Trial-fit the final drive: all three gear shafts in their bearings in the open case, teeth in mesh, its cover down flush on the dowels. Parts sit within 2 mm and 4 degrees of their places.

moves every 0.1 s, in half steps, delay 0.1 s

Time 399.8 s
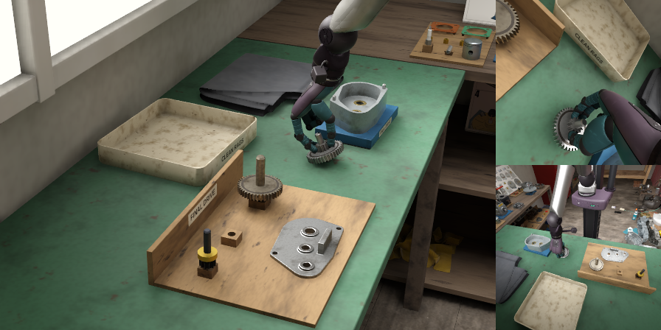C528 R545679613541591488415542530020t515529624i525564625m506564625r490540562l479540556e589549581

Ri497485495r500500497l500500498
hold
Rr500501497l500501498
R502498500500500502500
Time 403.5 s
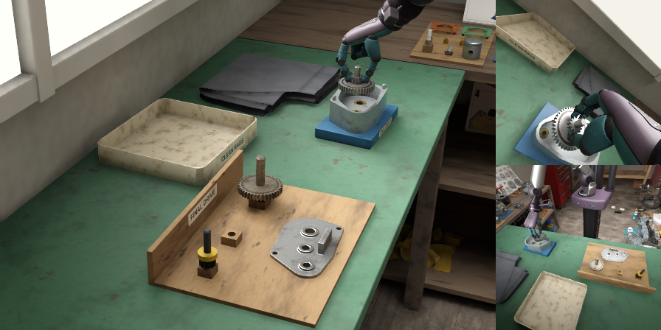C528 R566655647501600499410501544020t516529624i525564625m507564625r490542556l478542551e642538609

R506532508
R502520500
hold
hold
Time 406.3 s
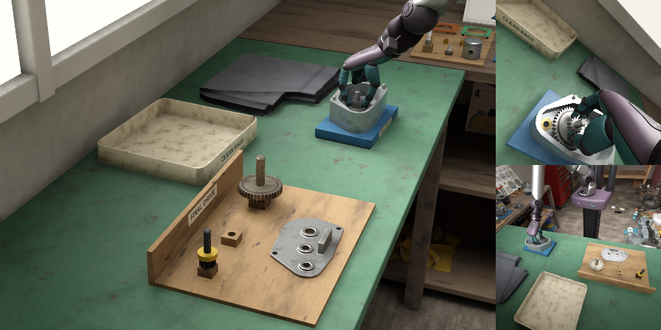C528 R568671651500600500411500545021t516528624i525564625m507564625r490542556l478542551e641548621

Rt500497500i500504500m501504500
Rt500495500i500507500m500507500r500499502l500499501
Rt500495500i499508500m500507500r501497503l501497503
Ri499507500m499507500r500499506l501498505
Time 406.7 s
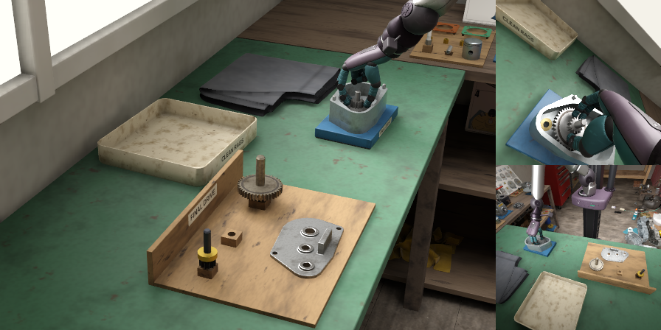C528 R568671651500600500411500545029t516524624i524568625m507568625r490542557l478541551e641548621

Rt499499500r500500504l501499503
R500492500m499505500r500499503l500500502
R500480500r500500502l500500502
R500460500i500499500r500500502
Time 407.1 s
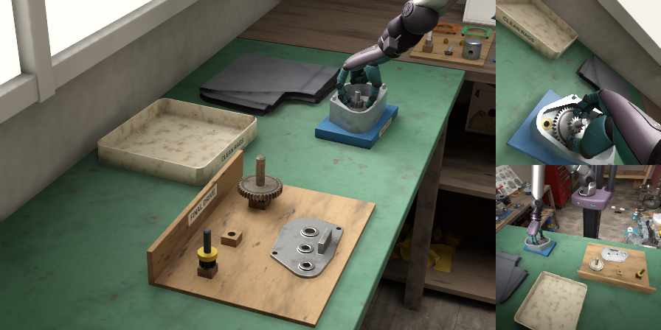C528 R568671651500600500411500545037t515521624i524575625m506572624r490540562l478539556e641548621

R500438498i500498500m500503501r500500502
R495428486i500497500m500498500r500500502l501500502
R482430463500498500500r500500502
R468444436m501497500
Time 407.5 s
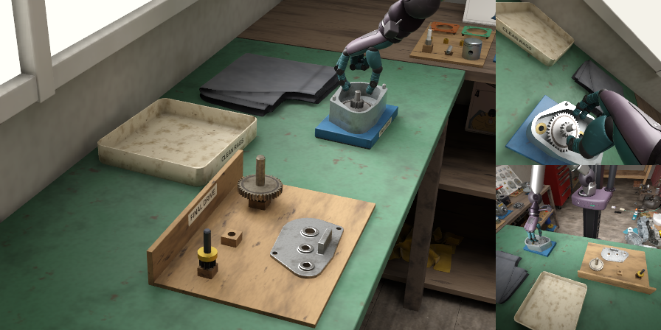C528 R567661650500600500411500545037t515521624i523572625m506574625r490540565l479539558e642542615

R457460415500496500500l500500501
R450474401500494500500
R446484395
R442488388500494500500
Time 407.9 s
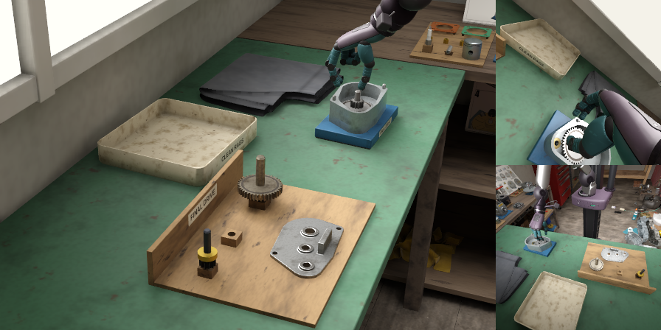C528 R559655637500600500409500543036t515521624i523572625m507572625r490540566l479539559e636535604

R440492386500494500500
R439494382500494500500
R439496380500494500500
R437496378500494502500
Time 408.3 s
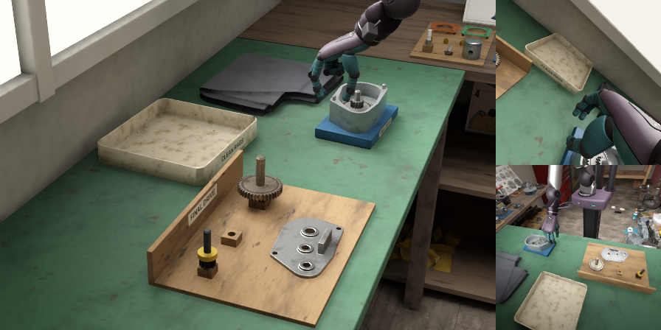C528 R549654617501600500408501540036t515521624i523572625m507572625r490540566l479539559e626531592

R437496378500494502500
R437498378500494500500
R437498378500492500500
R435498376500492500500
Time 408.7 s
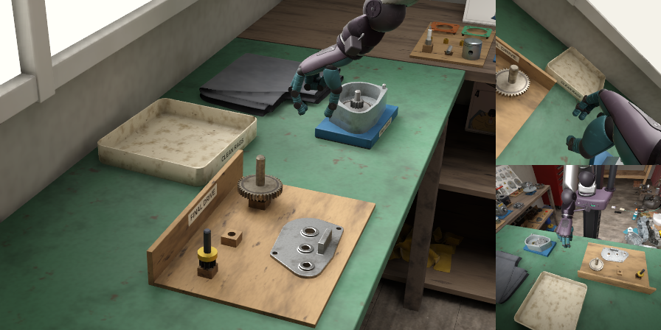C528 R538654597500600500407500536036t515521624i523572625m507572625r490540566l479539559e615530576

R437498376500492500500
R437498376500494500500
R437496376500494502500
R437496376500494502500e476536360
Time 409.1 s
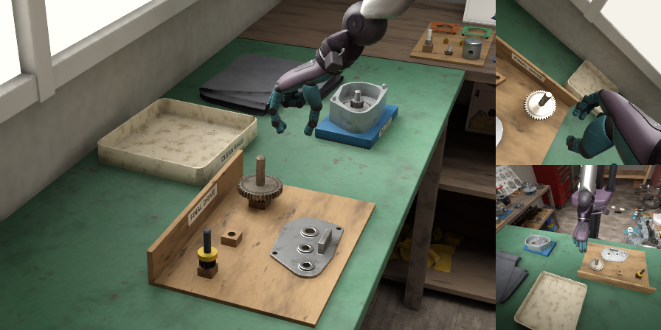C528 R528654579501600500406501533036t515521624i523572625m507572625r490540566l479539559e607532556

R437496376500492502500
R437496376500492500500
R437496376500492500500
R437498378500494500500
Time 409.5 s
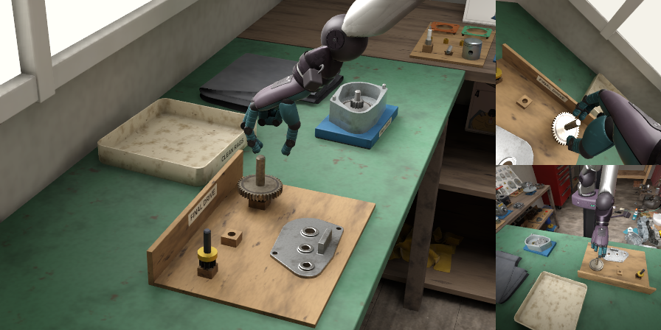C528 R516653556500600499404501529036t515521624i523572625m507572625r490540566l479539559e603539533

R439498378500494502500
R439500382500494502500
R442502386500494502500
R444506391500494502500
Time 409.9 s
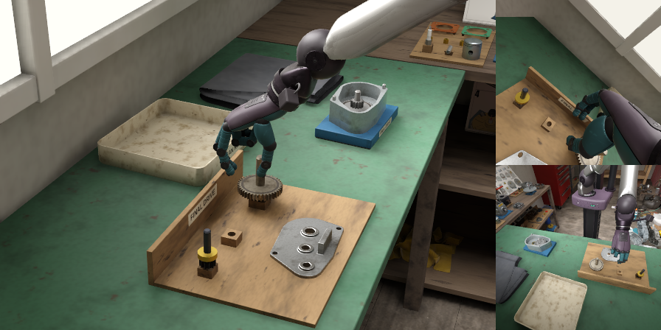C528 R505653536500600500403500526036t515521624i523572625m507572625r490540566l479539559e602549515

R446508395500494500500
R452514403500494500500e489574443
R455520411e487574451
R466528428500496502500e486564463
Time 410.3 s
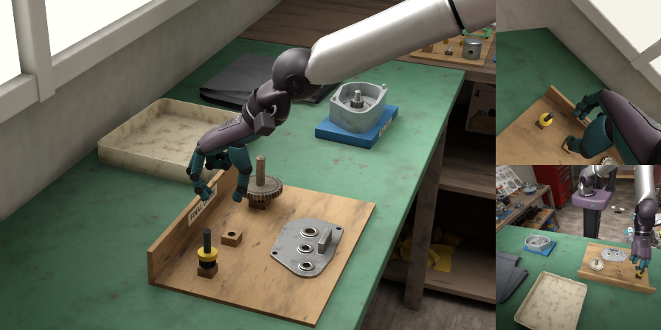C528 R495655518500600500403500522036t515521624i523572625m507572625r490540566l479539559e600561504

R477530451
R489524475
R497514490
hold
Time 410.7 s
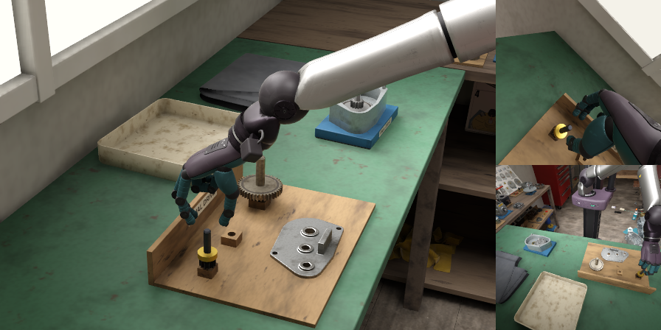C528 R491660510500600500402500521036t515521624i523572625m507572625r490540566l479539559e598569499

hold
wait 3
R504498502
R504496504
hold
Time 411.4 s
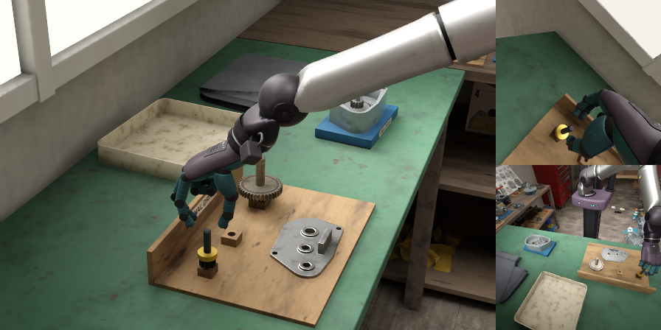C528 R491661510500600500402500521036t515521624i523572625m507572625r490540566l479539559e598570499

hold
hold
R502510500t500504500i500495500m500495500
R502524502
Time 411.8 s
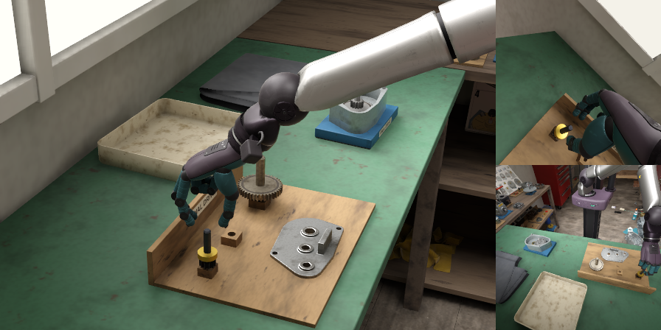C528 R491661510500600500402500521036t515521624i523571625m507572625r490540566l479539559e598570499

R504540502500498500500t500504500i500495500m500495500
R502546502t500504500i500497500m500497500
R502542502t500502500i500499500m500499500
R502534500500500500500t501509498i500495499m499495499r500500498l500500499
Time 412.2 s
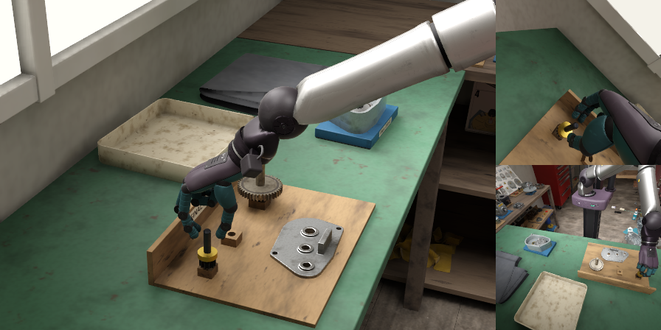C528 R491667510500600500402500520025t515526624i523566625m507566625r490540566l479539559e596572499

R504520502t500503500i500498500m500498500r500501500l501500500
R504508500t501508498i500496499m500496499r500501498l500500499
Rt499497501i500502501m500502501r500500501l500500501
hold
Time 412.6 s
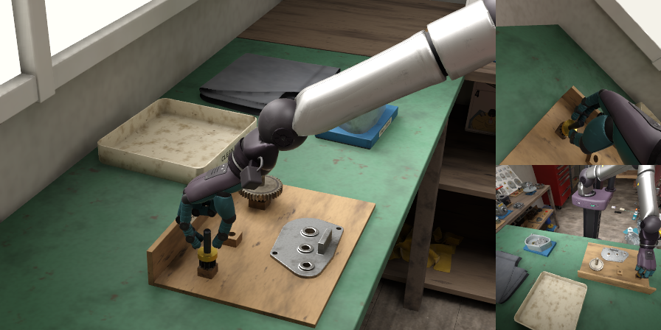C528 R491671510500600500402500520014t516533623i524562625m506563625r490541565l479539559e595574499

hold
Ri500501500m500501500
Rt500505500i500494500m500494500
Rm500494500
Rt500505500i500494500m500494500
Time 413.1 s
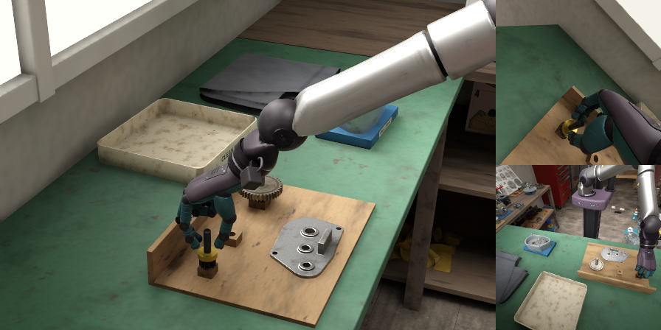C528 R491671510500600500402500520019t515529624i524564626m506564626r490540566l478539560e595574499

Rt500504500i500493499m500494499
Rt500504500i500494499m500494499
Rt500504500i500494500m500495500
Rt500501500i500499500m500501500
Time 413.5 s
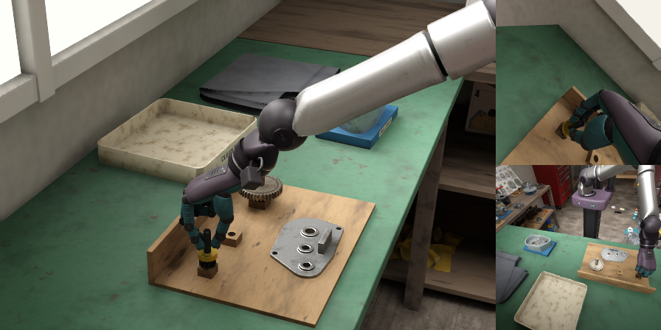C528 R491671510500600500402500520007t515535624i524556626m506557625r490540566l478539560e595574499

Rt501505498i499498499m500499499r500500499l501500499
Rr500500497l501500497
Rt501507498i499496499m500496499
Rr500500497l500500497
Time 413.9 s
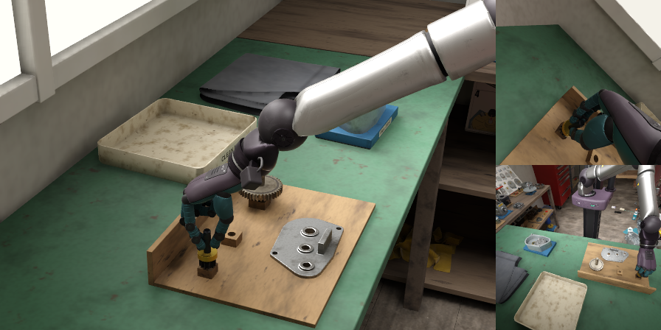C528 R491671510500600500402500520005t515536624i524555626m506556625r490540565l479539559e595574499

Rr500501498l500501498
Rr500501498
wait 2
R502492502
R502482502
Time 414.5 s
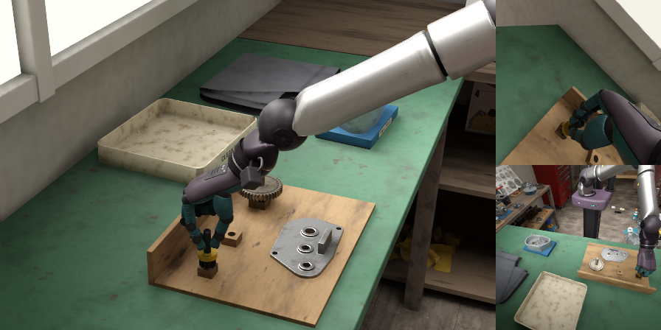C528 R491671510500600500402500520004t515536624i524555626m506555625r490541561l479540555e595574499

R502466502
R502452500
R502446500
R502452500
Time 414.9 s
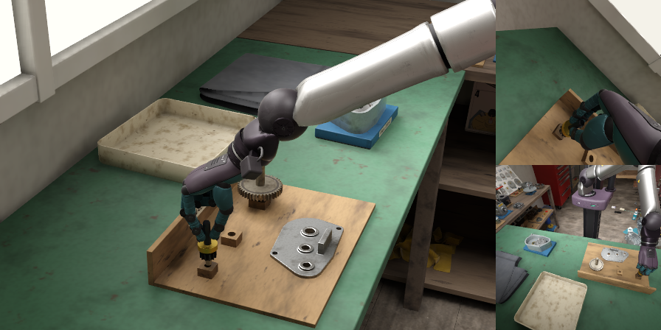C528 R491667510500600500402500520004t515536624i524555626m506555626r490541561l479540555e596572499

R502468500
hold
hold
hold
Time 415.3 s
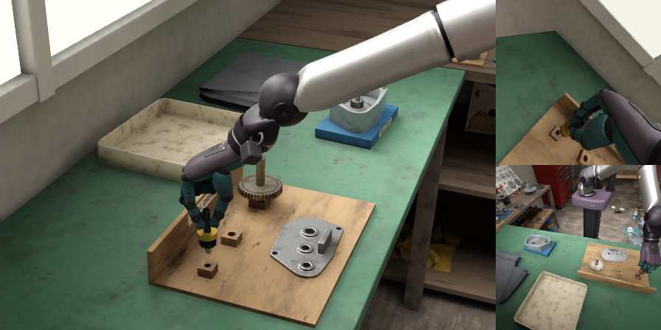C528 R491661510500600500402500520004t515536624i524555626m506555626r490541561l479540555e597569500

R504484502
R508470506
R515450523e518470505
R526438540
R540438564500502500500
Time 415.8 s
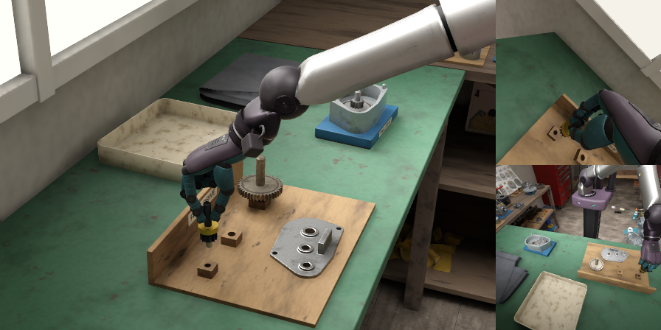C528 R491657511500600500402500520004t515536624i524555626m506555626r490541561l479540555e599567500

R551446581
R558460598500502500500
R562472604500502500500
R566482610
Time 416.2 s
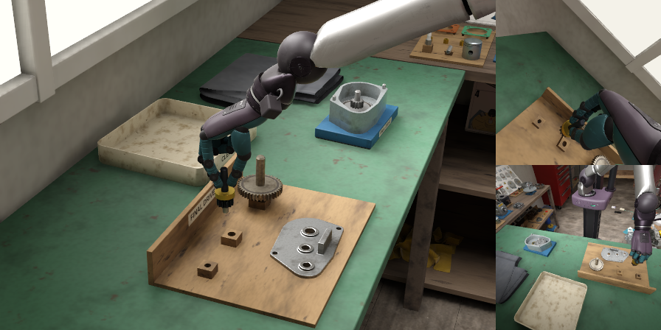C528 R499648523500600500402500521004t515536624i524555626m506555626r490541561l479540555e603555507

R568488612502504500500
R569492616
R571494616500504502500
R573496618
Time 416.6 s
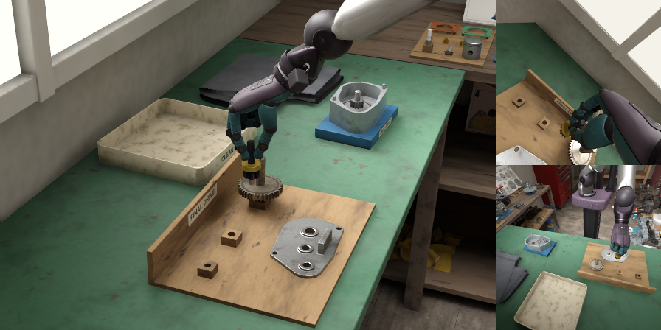C528 R509646542499600500403499523004t515536624i524555626m506555626r490541561l479540555e606543520

R573498618500502500500
R571498618502502500500
R571498616502504500500t500505499i499495498r500501499l500500499
R568498612
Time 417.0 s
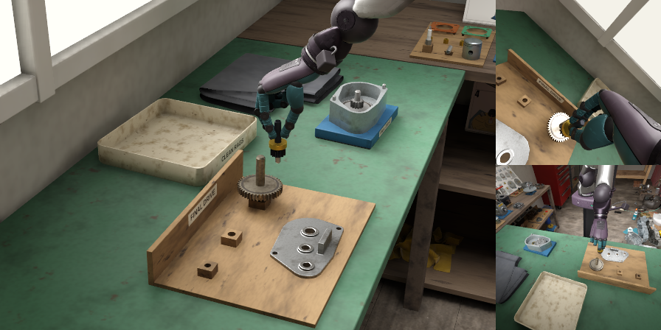C528 R521646562499600500403499524004t515536624i524555626m506555626r490541561l479540555e610533540

R564498606
R560496602500502500500
R560496598
R558496598500502502500
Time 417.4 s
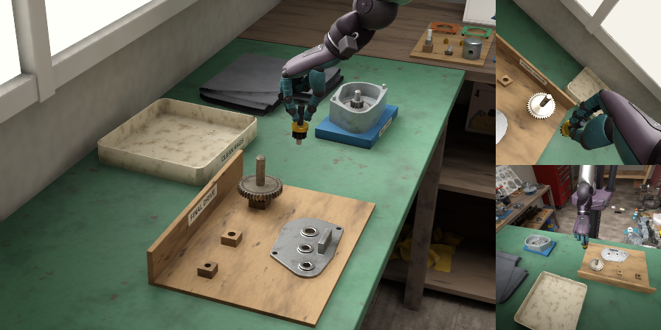C528 R532646580499600501403499526004t515535625i524553626m506555626r490542560l479540554e615528559

R560498598500504502500
R560498600
R562498604t501506498i499498499
R566498610500502502500
